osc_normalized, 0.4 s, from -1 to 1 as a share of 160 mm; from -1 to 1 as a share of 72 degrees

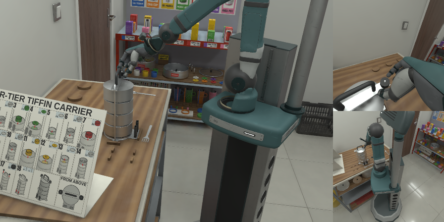R 233 -409 1143, 55 -17 -82, -35 -94 -4, 26, tips 15 19 124, 15 75 126, 7 44 74. Base. Camera 1176 459 1620, -74 -51 -45, -59 80 6

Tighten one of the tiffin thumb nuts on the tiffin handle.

[0.001, -0.007, -0.012, 0.074, 0.051, 0.034, 0.47, 0.000, 0.000, 0.000, 0.000, 0.000, 0.000, 0.000, 0.000, 0.000, 0.000, 0.000, 0.000]
